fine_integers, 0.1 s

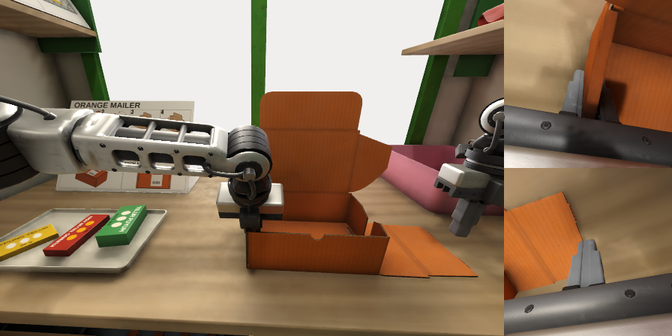R 483 -352 48, 0 4 -100, -6 -100 -4, 0. L 478 45 24, 42 1 -91, 4 -100 0, 12. Base. Head 6 21. Camera 131 9 291, 93 10 -36, 10 -99 0
48297,-35211,4841,-31040,940,5,0,47764,4490,2396,-30625,-653,-6783,1216,0,0,0,1042,3658

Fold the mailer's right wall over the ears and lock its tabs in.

48861,-35755,2641,-31049,-551,32,20,47984,4557,1133,-30554,-559,-7028,1127,3,10,4,1040,3659
